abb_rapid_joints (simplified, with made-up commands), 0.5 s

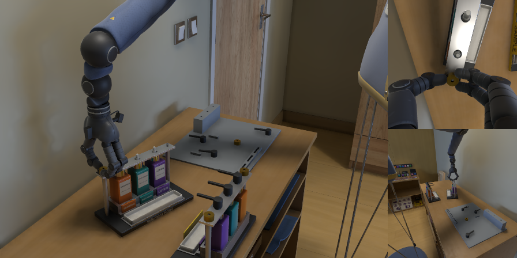R joints 92 14 -119 72 -63 10 12, 899 -53 165, 0 0 -100, -75 66 0, 15, tips 0 -22 159, 15 13 160, -15 17 161. Torso joints 876. Base. Camera 705 1090 841, -5 -90 -43, -100 5 1
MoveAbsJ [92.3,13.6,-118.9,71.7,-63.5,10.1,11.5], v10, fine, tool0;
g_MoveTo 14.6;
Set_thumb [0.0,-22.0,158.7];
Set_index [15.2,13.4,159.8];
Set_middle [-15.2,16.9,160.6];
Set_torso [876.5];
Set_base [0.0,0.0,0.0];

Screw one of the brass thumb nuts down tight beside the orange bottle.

MoveAbsJ [88.2,14.9,-110.5,69.8,-69.9,5.0,61.4], v80, fine, tool0;
g_MoveTo 0.2;
Set_thumb [0.0,-16.0,156.0];
Set_index [15.2,11.2,158.2];
Set_middle [-15.2,7.9,156.6];
